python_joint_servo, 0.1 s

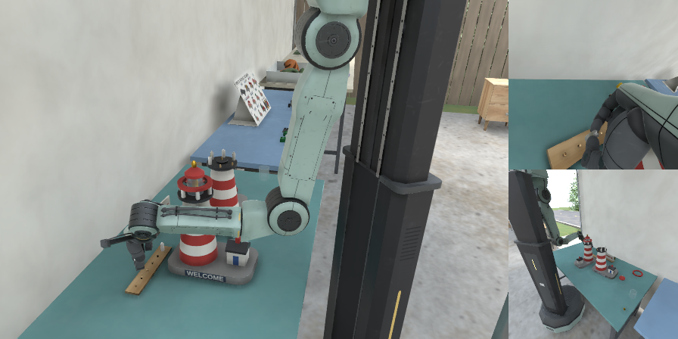R joints 14 3 91 -38 -80 73, 504 -230 73, 1 -5 -100, 9 -99 5, 1, tips 22 40 128, 25 67 131, 8 53 78, -13 51 69. Torso joints 721. Base. Camera 475 758 810, -28 -86 -42, -95 30 1
arm.servo_j([0.247, 0.055, 1.581, -0.658, -1.403, 1.266])
arm.gripper.move(0.001)
arm.move_thumb(0.022, 0.040, 0.128)
arm.move_index(0.025, 0.067, 0.131)
arm.move_middle(0.008, 0.053, 0.078)
arm.move_ring(-0.013, 0.051, 0.069)
torso.move(0.721)
base.move(0.000, 0.000, 0.000)

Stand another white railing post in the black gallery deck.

arm.servo_j([0.328, 0.047, 1.713, -0.630, -1.476, 1.145])
arm.gripper.move(0.000)
arm.move_thumb(0.022, 0.043, 0.127)
arm.move_index(0.026, 0.064, 0.129)
arm.move_ring(-0.013, 0.050, 0.070)
